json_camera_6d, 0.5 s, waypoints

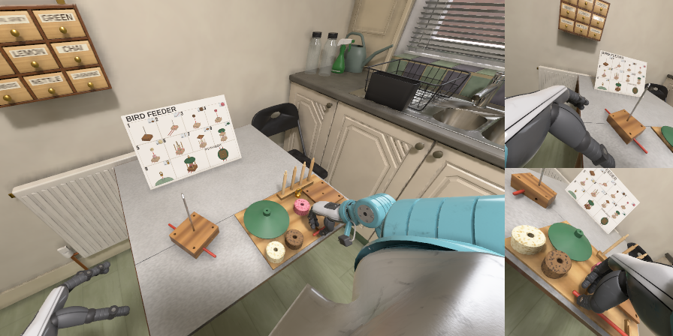R 208 191 651, -1 76 65, -54 -55 64, 14, tips 15 32 125, 21 62 125, 4 61 125. L -293 252 432, 58 6 81, 71 46 -54, 96, tips 15 12 123, 21 -106 124, 4 -106 125. Base. Head -45 41. Camera 1368, 0 -76 -65
{"right": {"position": [0.208, 0.191, 0.651], "rotation": [-0.841, 0.347, -0.414, -0.540, -0.548, 0.638], "gripper": 0.014, "thumb": [0.015, 0.032, 0.125], "index": [0.021, 0.062, 0.125], "middle": [0.004, 0.061, 0.125]}, "left": {"position": [-0.293, 0.252, 0.432], "rotation": [0.405, -0.886, -0.226, 0.707, 0.460, -0.537], "gripper": 0.096, "thumb": [0.015, 0.012, 0.123], "index": [0.021, -0.106, 0.124], "middle": [0.004, -0.106, 0.125]}, "base": [0.000, 0.000, 0.000], "head": [-0.782, 0.707]}

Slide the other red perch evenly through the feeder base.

{"right": {"position": [0.207, 0.208, 0.665], "rotation": [-0.836, 0.358, -0.415, -0.548, -0.541, 0.638], "gripper": 0.014, "thumb": [0.015, 0.032, 0.125], "index": [0.021, 0.062, 0.125], "middle": [0.004, 0.061, 0.125]}, "left": {"position": [-0.293, 0.252, 0.432], "rotation": [0.405, -0.886, -0.226, 0.707, 0.460, -0.537], "gripper": 0.096, "thumb": [0.015, 0.012, 0.123], "index": [0.021, -0.106, 0.124], "middle": [0.004, -0.106, 0.125]}, "base": [0.000, 0.000, 0.000], "head": [-0.780, 0.708]}
